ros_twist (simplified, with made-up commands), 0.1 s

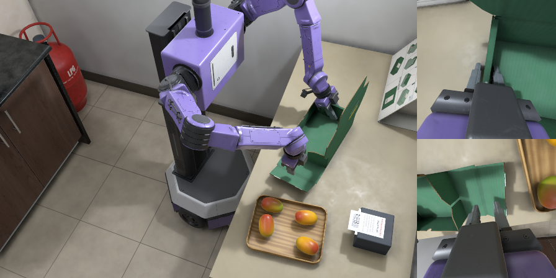R 515 -184 890, 2 17 -99, -6 -98 -17, 33. L 545 182 827, 49 10 -86, -7 -99 -15, 26. Base. Camera 785 -1059 2251, -36 49 -79, 86 51 -7

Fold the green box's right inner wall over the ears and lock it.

right_twist: {linear: {x: -0.007, y: -0.152, z: -0.130}, angular: {x: 0.26, y: 0.03, z: -0.03}}
right_gripper: {position: 0.020}
left_twist: {linear: {x: 0.000, y: 0.000, z: 0.000}, angular: {x: 0.00, y: 0.00, z: 0.00}}
left_gripper: {position: 0.026}
cmd_vel: {linear: {x: 0.000, y: 0.000}, angular: {z: 0.00}}
